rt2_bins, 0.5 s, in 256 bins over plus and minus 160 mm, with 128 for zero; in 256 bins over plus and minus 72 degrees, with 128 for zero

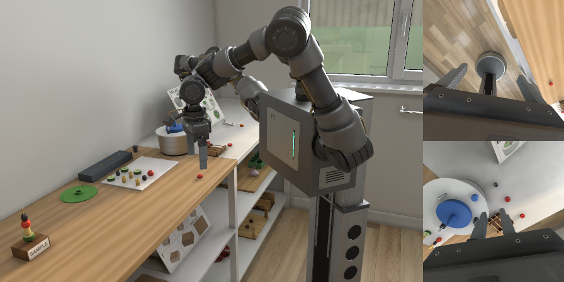R 203 -831 188, -3 9 -100, -95 -31 0, 28. L 453 56 300, 0 0 -100, 0 -100 0, 110. Base. Camera 756 1080 743, -30 -89 -34, -94 34 -4

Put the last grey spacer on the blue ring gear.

0 120 116 107 131 129 91 191 128 128 128 128 128 128 0 128 128 128
